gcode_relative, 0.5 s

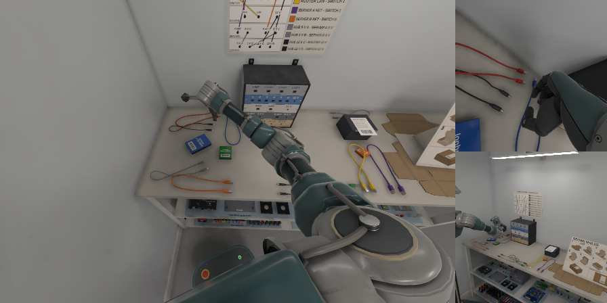R 694 -203 84, -6 -6 -100, 88 -47 -2, 10, tips 17 29 106, 18 65 108, 6 43 74, -10 40 66, -22 39 60. Base. Camera 122 -31 632, 53 -21 -82, -37 -93 0

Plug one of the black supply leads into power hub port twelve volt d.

G91 G1 X17.9 Y5.7 Z-44.5 A-0.3 B-0.2 C-0.8 S10.2
